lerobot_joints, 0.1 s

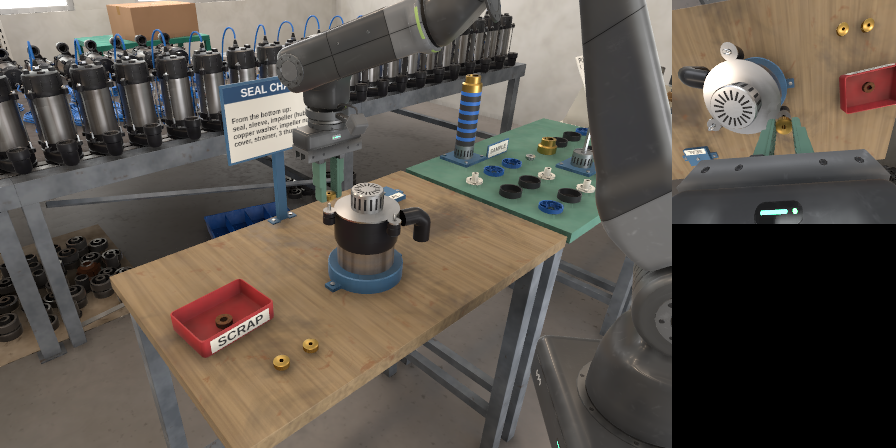R joints 22 35 76 0 69 -157, 526 -254 178, 0 0 -100, 70 72 0, 22. Torso joints 376. Camera 400 492 534, 13 -86 -49, -99 -15 -1
{"j1.pos": 21.6, "j2.pos": 35.1, "j3.pos": 75.6, "j4.pos": 0.2, "j5.pos": 69.3, "j6.pos": -157.3, "grip.pos": 20, "t1.pos": 375.8}

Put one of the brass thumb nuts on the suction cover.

{"j1.pos": 21.7, "j2.pos": 35.4, "j3.pos": 75.8, "j4.pos": 0.2, "j5.pos": 68.8, "j6.pos": -157.4, "grip.pos": 0, "t1.pos": 375.8}
